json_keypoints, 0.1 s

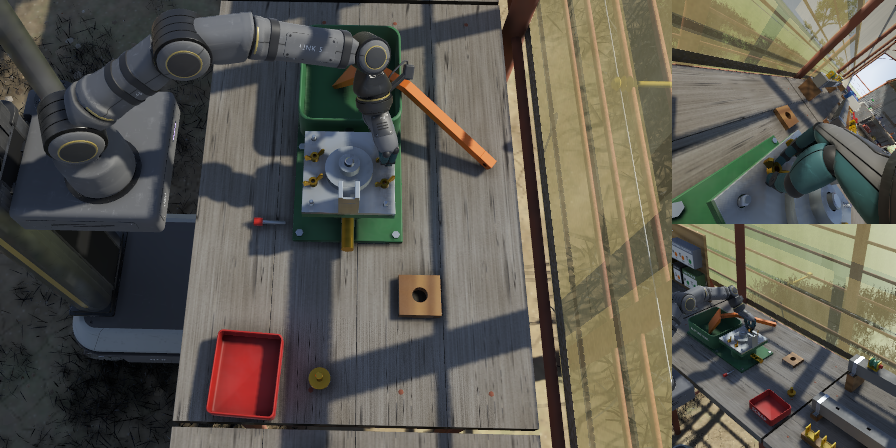R 609 25 114, 0 0 -100, 26 -97 0, 5, tips 13 26 105, 14 50 105, 5 38 52. Base. Camera 531 -585 1224, -1 39 -92, 100 2 0
{"arm": {"points": [608.7, 24.8, 233.8, 605.8, 36.7, 113.8, 612.3, 12.6, 113.9], "thumb": [13.1, 26.4, 104.6], "index": [14.0, 49.9, 105.4], "middle": [5.0, 37.9, 52.3]}, "base": [0.0, 0.0, 0.000]}

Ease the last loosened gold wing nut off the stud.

{"arm": {"points": [608.7, 24.5, 232.6, 606.4, 34.0, 112.6, 611.6, 14.7, 112.6], "thumb": [13.2, 27.4, 104.1], "index": [14.0, 49.0, 104.9], "middle": [5.0, 38.0, 52.2]}, "base": [0.1, 0.0, 0.000]}
